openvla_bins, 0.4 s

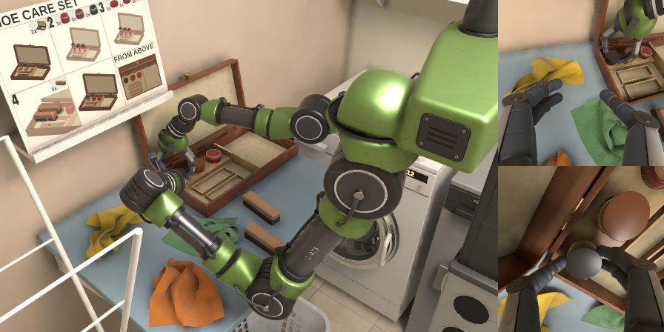R -223 20 1483, 1 81 59, 100 -2 1, 43, tips 0 -28 144, 12 30 145, -12 34 146. L -233 65 1233, -33 16 93, 88 -31 37, 55, tips 0 37 145, 12 -36 147, -12 -35 146. Base. Camera 1815, -1 -81 -59

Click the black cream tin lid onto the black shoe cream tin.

127 122 124 128 128 128 58 128 128 128 128 128 128 128 128 128 128 128 128 128 128 128 111 128 128 128 128 128 128 128 128 128 128 128 128
